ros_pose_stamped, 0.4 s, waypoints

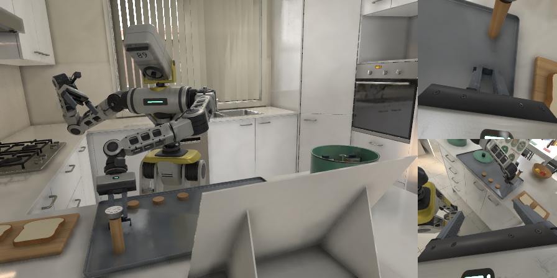R 260 -256 308, 33 76 -56, 91 -11 40, 110. L 629 97 41, 56 32 -76, 50 -87 0, 23. Base. Camera 1267 540 430, -94 -24 -23, -24 97 -4
right_pose: {position: {x: 0.2598, y: -0.2563, z: 0.3084}, orientation: {x: -0.596, y: -0.650, z: -0.445, w: 0.153}}
right_gripper: {position: 0.1100}
left_pose: {position: {x: 0.6287, y: 0.0969, z: 0.0409}, orientation: {x: -0.907, y: -0.241, z: -0.333, w: 0.087}}
left_gripper: {position: 0.0228}
base: {forward: 0.0000, left: 0.0000, turn_left: 0.000}

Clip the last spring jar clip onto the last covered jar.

left_pose: {position: {x: 0.6275, y: 0.0986, z: 0.0627}, orientation: {x: -0.907, y: -0.245, z: -0.330, w: 0.087}}
left_gripper: {position: 0.0000}
